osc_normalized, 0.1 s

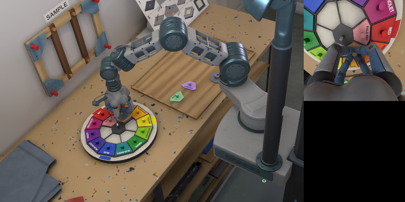R 587 205 57, 0 0 -100, 45 -89 0, 9, tips 0 -13 156, 14 0 156, 0 15 156, -14 0 156. Base. Camera -376 1017 1388, 48 -50 -72, -80 -58 -13

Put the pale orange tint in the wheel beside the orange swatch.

[0.000, 0.001, -0.014, 0.000, 0.000, 0.000, 1.00, 0.000, 0.000, 0.000, 0.000, 0.000, 0.000, 0.000, 0.000, 0.000, 0.000, 0.000, 0.000, 0.000, 0.000, 0.000]
